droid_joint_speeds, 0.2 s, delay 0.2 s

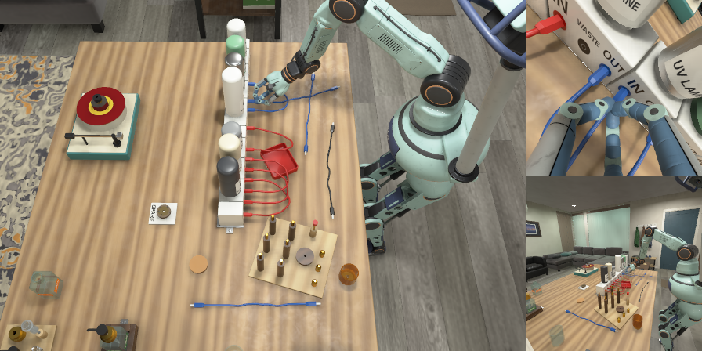R joints 29 50 110 -52 -40 98, 548 -188 50, 72 14 -68, 30 -95 13, 0, tips 0 -8 145, 1 3 140, -11 4 145. Torso joints 285. Base. Camera 505 965 1469, 1 -50 -87, -100 -1 0

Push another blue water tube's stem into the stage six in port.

[0.00, 0.01, -0.02, -0.01, 0.01, 0.01, 1.00, 0.000, 0.000, 0.000, 0.029, 0.034, 0.023, 0.000, 0.000, 0.000, 0.000, 0.000, 0.000, 0.00]
